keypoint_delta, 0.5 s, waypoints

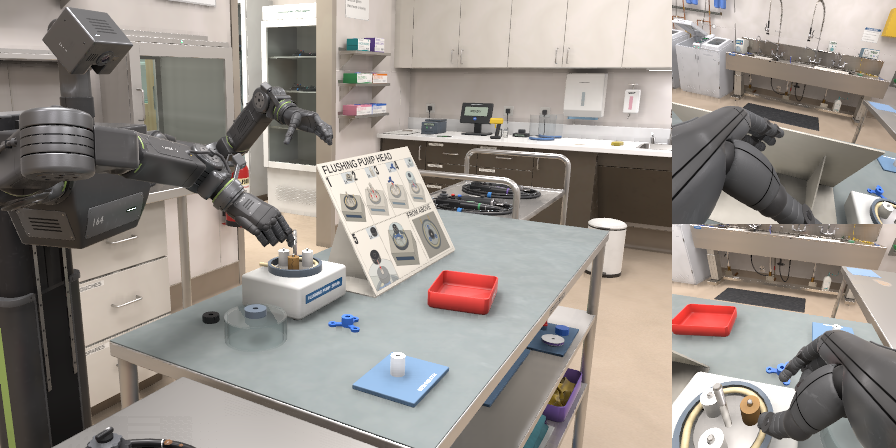R -102 302 1110, 39 82 42, 74 0 -67, 22, tips 13 15 105, 13 63 105, 5 37 62, -8 34 56, -18 33 50. L -67 146 1468, 6 61 -79, -99 14 3, 81, tips 13 10 103, 18 -89 104, 3 -89 105, -11 -90 102, -24 -88 86. Base. Camera 1345, 0 24 97, 100 -1 0

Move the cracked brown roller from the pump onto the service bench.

R518540521496500504503500498t500502500i500499500m500500500r500500499l500500500 L500500500500500501500500501 B500500500
